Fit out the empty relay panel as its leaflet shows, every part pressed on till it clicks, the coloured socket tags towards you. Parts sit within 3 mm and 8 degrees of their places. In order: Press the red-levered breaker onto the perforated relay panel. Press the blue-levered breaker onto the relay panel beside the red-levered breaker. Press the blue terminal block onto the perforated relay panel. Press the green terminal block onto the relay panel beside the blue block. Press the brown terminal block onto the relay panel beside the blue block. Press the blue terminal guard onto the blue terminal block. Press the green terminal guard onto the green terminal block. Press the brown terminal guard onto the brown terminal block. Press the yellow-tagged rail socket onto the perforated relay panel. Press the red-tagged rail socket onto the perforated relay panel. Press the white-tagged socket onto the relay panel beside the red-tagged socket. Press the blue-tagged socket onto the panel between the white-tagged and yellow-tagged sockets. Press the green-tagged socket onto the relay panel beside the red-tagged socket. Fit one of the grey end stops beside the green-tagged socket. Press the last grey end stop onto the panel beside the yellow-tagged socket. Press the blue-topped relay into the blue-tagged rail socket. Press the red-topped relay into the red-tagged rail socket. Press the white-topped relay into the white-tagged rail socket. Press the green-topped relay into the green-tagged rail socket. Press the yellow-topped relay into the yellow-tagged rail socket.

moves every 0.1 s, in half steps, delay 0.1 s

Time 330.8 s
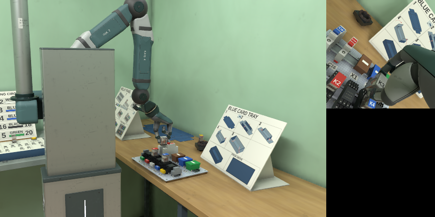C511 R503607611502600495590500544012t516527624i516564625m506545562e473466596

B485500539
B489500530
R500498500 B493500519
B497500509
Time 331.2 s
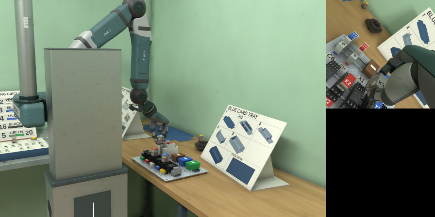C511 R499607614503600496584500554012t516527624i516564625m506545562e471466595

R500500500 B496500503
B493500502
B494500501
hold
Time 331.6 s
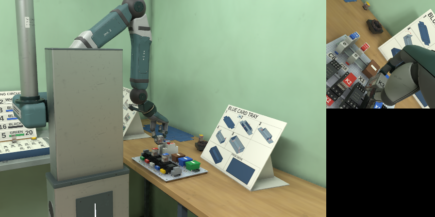C511 R500607614503600496583500556012t516527624i516564625m506545562e472466594

hold
hold
hold
hold
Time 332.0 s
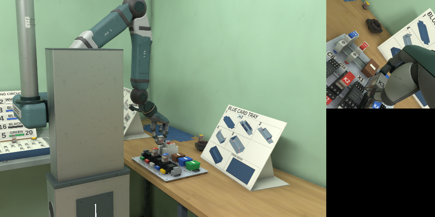C511 R500607613503600496583500555012t516527624i516564625m506545562e472466593

hold
R500528497500502500500
R500554492501502499500
R501558493501502499500
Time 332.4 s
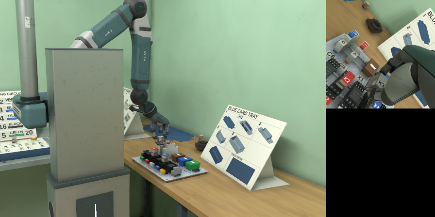C511 R500609612503600496583500555012t516527624i516564625m506545562e474469594

R500546497t504522493i502480493
R499526499
hold
hold
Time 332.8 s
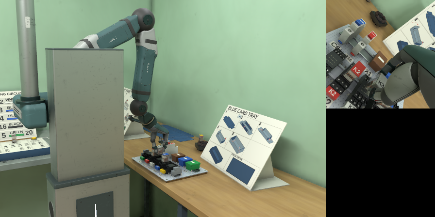C511 R500619612503600496584499554012t517527624i515564625m506545562e480479597

R500500500
R500502500
R501508501496494499500
R501516501493488499500
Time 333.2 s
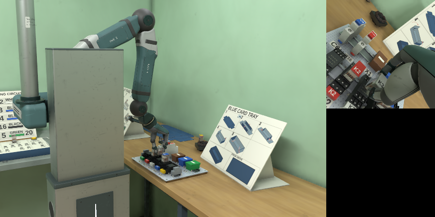C511 R500620612504600496584499554012t518527624i515564625m506545562e480479597

R499516501494492500500t500522493
R499510501
R500506500
R500506500
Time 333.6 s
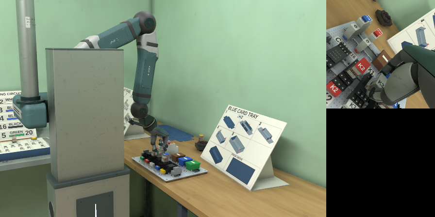C511 R500623612504600493581501559012t517527624i515564625m506545562e481481598

R500506500
hold
hold
R500500500
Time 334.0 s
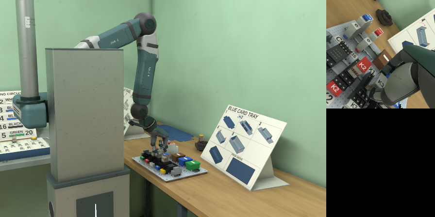C511 R500623612504600493581501559012t517527624i515564625m506545562e482482598

R499500501
R497500503500498500500
R497502503
R499502499500500500500
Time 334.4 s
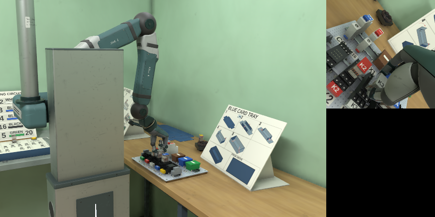C511 R500623612504600493581501559012t517527624i515564625m506545562e482482599

R500500497
R501500499
R503500500
hold
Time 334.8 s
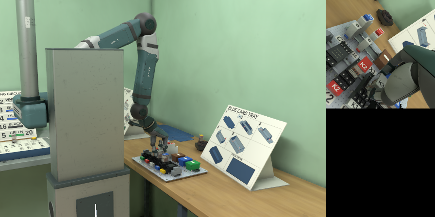C511 R500624612504600492581501559012t516527624i515564625m506545562e482483599

R500498503
R497498503
hold
R500502500t500521493
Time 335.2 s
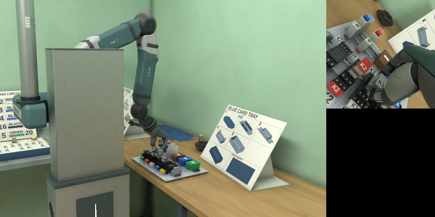C511 R500624612504600493581501559012t516527624i515564625m506545562e482483599

R501502499
hold
hold
R500506500
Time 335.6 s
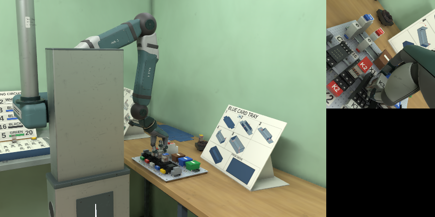C511 R500624612504600493581501559012t515527624i515564625m506545562e482483599

R500512500
R500516500
R500520500
R499520501
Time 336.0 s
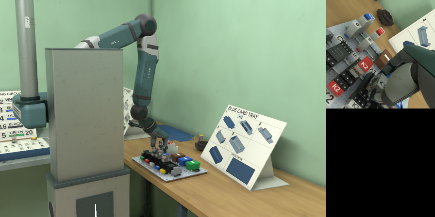C511 R500625612505600493581500559012t514527624i515564625m506545562e482484599

R500516500
R500504500
R499494501
R499494501
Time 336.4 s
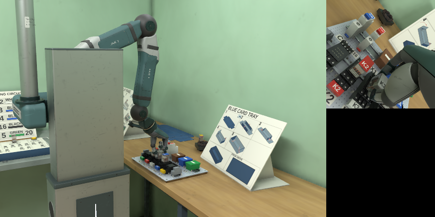C511 R500625612505600493581501559013t514527624i515564625m506545562e482484599

hold
hold
R500498500t501511497i502489497
R500494500t500499500i500499500
R500466500t500498500i500502500
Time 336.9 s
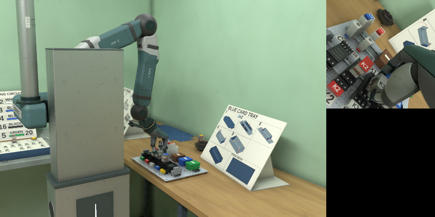C511 R500625612504600493581501559013t515526624i515564625m506545562e482484599

R500436500t500496500i500504500
R499438499t500493500i500509500m500500502
R499460499t501495500m500498507
R500482500m500498508
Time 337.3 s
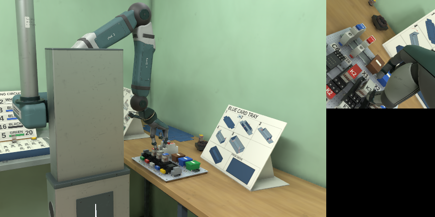C511 R500614612505600493581501559022t514520624i515571625m506545563e477473596

Rm500499507
Rm500500505
hold
R499500504t500501500i500499500m500500503
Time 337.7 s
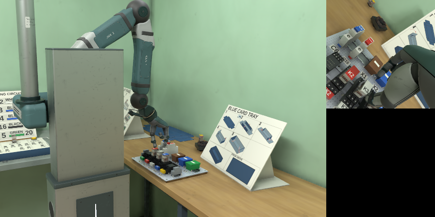C511 R500612612504600493581501559025t515519624i515574625m506543572e475471595

R489494528501494501500t500506499i500494499m500500501
R477486555501486501500t500504500i500497500
R460480581503480503500t500507499i501493499
R446476598503476503500t500500501i500500501
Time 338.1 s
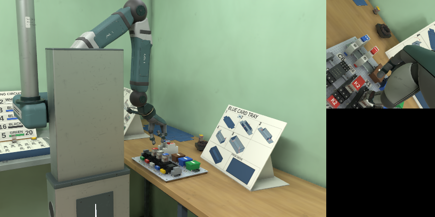C511 R496610620504600494576501565019t515523624i515571625m506543574e472470598

R435474607503472506500t500505499i500493499
R429474610503472506500t500498501i500502501
R429474613503474506500i500502500
R432474618503476506500
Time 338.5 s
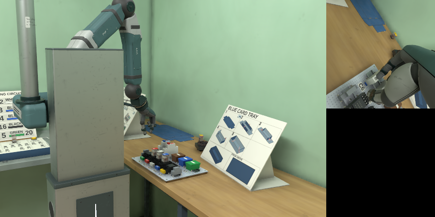C511 R483605642502600496562502579016t515525624i516568625m506543574e459465607

R434478620503476506500
R438480621501478504500
R439480622501480504500
R439480622501482504500
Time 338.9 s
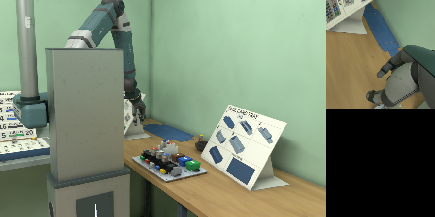C511 R471600668499600497547503588019t515523625i515570625m506543574e447464615

R438482621503482503500
R437484620503482503500
R435486618501484504500
R432486615501486504500
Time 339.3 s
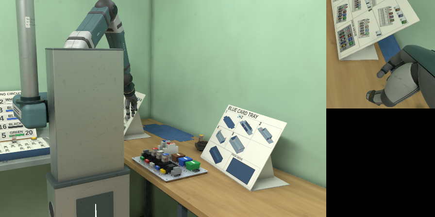C511 R458596693497600497535504594019t515523625i515570625m506543574e439467622

R431486614501486504500
R428486611501486501500
R424486607501486501500
R419486606501486501500
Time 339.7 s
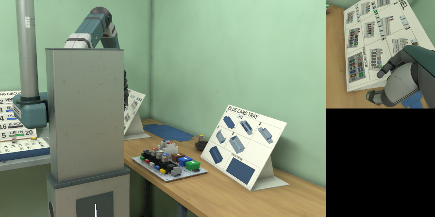C511 R444593718495600496525505597019t515523625i515570625m506543574e431474630

R415488602503488503500
R411488597501488504500
R408488592500488503500
R411490583501488501500
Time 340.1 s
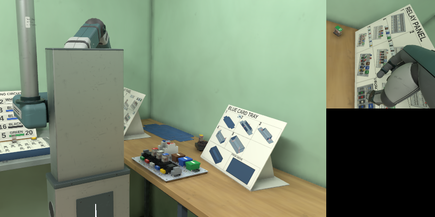C511 R425591739494600495515506599019t515523625i515570625m506543574e423486638

R419492569501490501500
R433492552501492501500
R461496529
hold
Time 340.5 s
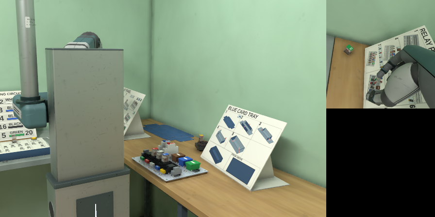C511 R409589753493600494508506600019t515523625i515570625m506543574e416501644

hold
hold
B501500500
B508500499
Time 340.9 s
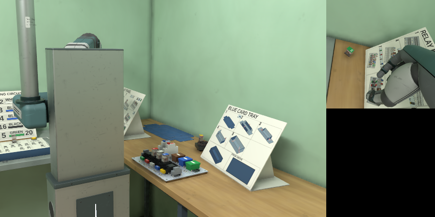C511 R409589753493600495508505600019t515523625i515570625m506543574e415502644

B521500499
B535500500
B547500500
B555500500
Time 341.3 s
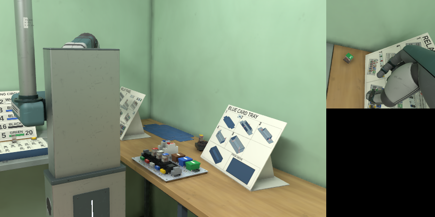C511 R404589762493600495508505600019t515523625i515570625m506543574e411502652

B558500499
B557500499
B552500499
B542500500
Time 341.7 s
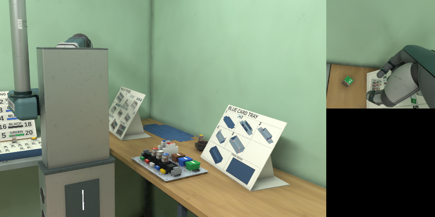C511 R391589784493600495508505600019t515523625i515570625m506543574e398502672

B531500500
B516500500
hold
hold
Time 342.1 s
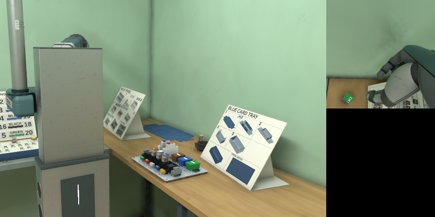C511 R385589793493600495508506599019t515523625i515570625m506543574e391502684

hold
hold
hold
hold
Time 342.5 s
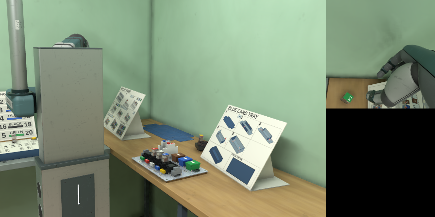C511 R385589793493600495508505600019t515523625i515570625m506543574e391502684

hold
hold
hold
R500504500
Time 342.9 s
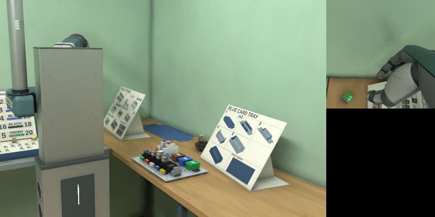C511 R386589793493600495508505600019t515523625i515570625m506543574e391502684

R500514500e500516500
R500530500e500530500
R500544500e500540500
R500546500e500542500
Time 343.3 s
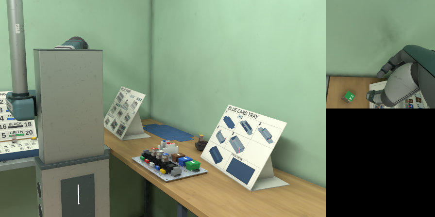C511 R386594793493600495508505600019t515523625i515570625m506543574e391506684

R500544500e500544500
R500544500e500544500
R500542500e500542500
R500538500e500538500
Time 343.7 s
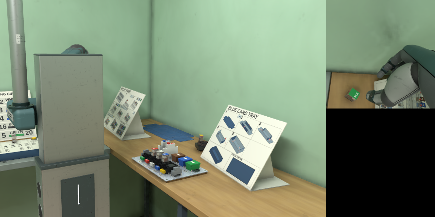C511 R386604793493600495508505600019t515523625i515570625m506543574e391516684

R500536500e500536500
R500534500e500534500
R500534500e500534500
R500534500e500534500
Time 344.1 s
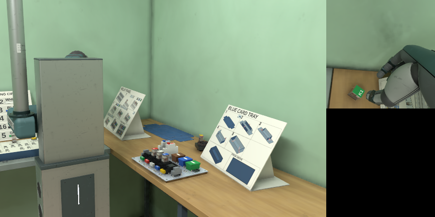C511 R386612793493600495508505600019t515523625i515570625m506543574e391524684

R500530500e500532500
R500520500e500526497
hold
hold
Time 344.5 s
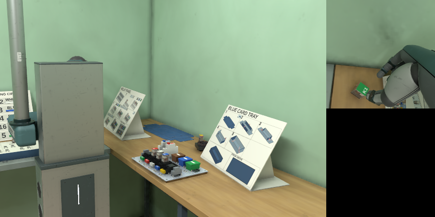C511 R386618793493600495508505600019t515523625i515570625m506543574e391530684

hold
hold
R500502500
R499508499
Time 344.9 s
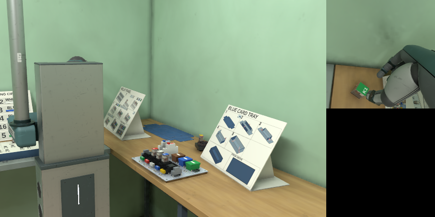C511 R386617793493600495508505600019t515523625i515570625m506543574e391531684

R497530497
R496550496500498500500
R497556497
R499550499
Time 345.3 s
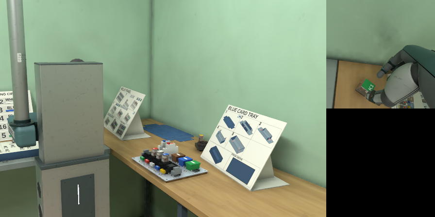C511 R385625792493600495508506600019t515523625i515570625m506543574e391534685

R499542499
R500530500
R500514500
hold
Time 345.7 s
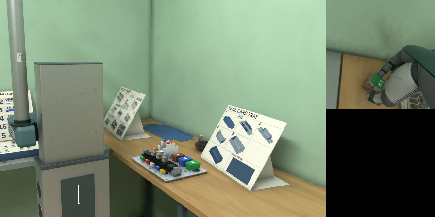C511 R385632792493600495508505600019t515523625i515570625m506543574e391540686

hold
hold
Rt500506500i500495500
hold
Rt500506500i500495500
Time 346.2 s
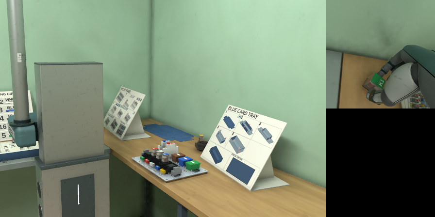C511 R385633792493600495508505600015t515525625i516568625m506543574e391541686

Rt500505500i500495500
Rt500501500i500499500
Rt500503499i500497499m500500499
Rt500503499i500496499m500501498
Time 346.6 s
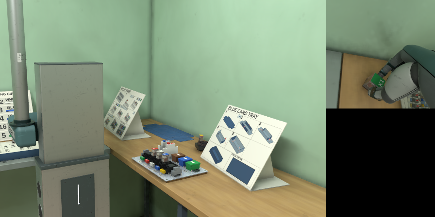C511 R385633792493600495508505600009t515530625i516565626m506543574e391541686

R500502500
R500504500500504503500m500500498
R503504500502512507500i500498500
R504504499503522514500
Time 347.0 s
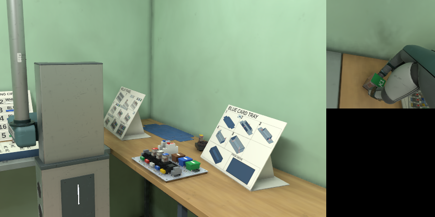C511 R385633792492600496510505599008t515530624i515563625m506544571e391541686

R504504499503534523500m500500499
R506506497506540528500
R506506497512544531500
R506506494515544534500
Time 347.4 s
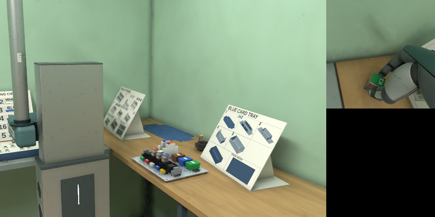C511 R385633792474597504534505594008t515531624i515563626m507544570e392538686

R506506494518542534500
R507506493522540535500
R506508491525536535500
R504508493525530532500
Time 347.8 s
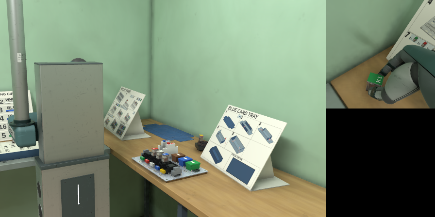C511 R385634792455585529560505579008t515531624i515563626m507544570e393533685

R503508494520522525500
R501508496516516518500
R501506499510508510500
R500504500
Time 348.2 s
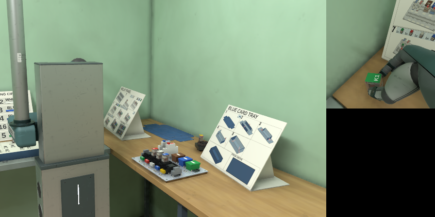C511 R386635791448571547571506570008t515531624i515563626m507544570e393533685

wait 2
Rt500502500
R500500500t500501500i500499500
Rt500498500i500502500
R500502500t500496500i500504500
Rt500493500i500507500
